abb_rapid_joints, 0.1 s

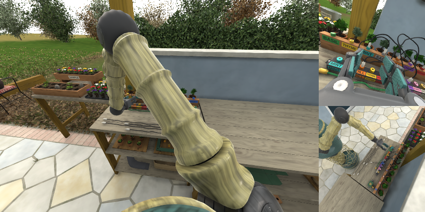R joints 130 -5 3 103 61 60 150, 899 -315 140, 68 -70 -24, -70 -71 10, 56. Torso joints 569. Base. Head -36 35. Camera 122 -52 615, 66 -48 -57, -59 -81 0
MoveAbsJ [130.4,-4.8,3.3,102.5,61.3,59.9,149.7], vmax, fine, tool0;
g_MoveTo 56.1;
Set_torso [569.5];
Set_base [0.0,0.0,0.0];
Set_head [-35.9,35.0];

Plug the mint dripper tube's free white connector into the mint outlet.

MoveAbsJ [134.4,-1.6,4.6,106.7,65.2,54.2,143.1], vmax, fine, tool0;
Set_base [-0.1,0.0,0.0];
